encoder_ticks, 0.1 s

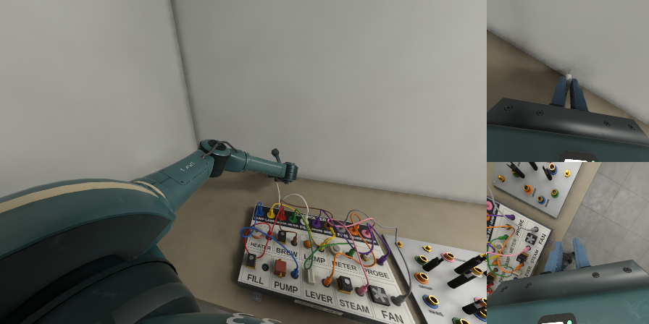R joints 115 61 -112 139 -97 83 -79, 350 -229 187, 24 -10 -97, -40 -92 -1, 22. L joints 77 28 -107 59 -148 68 106, 677 361 50, 54 61 -58, 75 -66 0, 11. Torso joints 443. Base. Head 40 34. Camera 97 57 539, 63 53 -56, 64 -76 0
3354,2738,774,3629,942,2997,1149,22,2926,2371,831,2718,365,2822,3255,11,443,0,0,2048,2505,2439

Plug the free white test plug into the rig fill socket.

3354,2738,774,3630,942,2997,1150,22,2932,2379,829,2737,367,2829,3247,0,443,0,0,2048,2504,2439
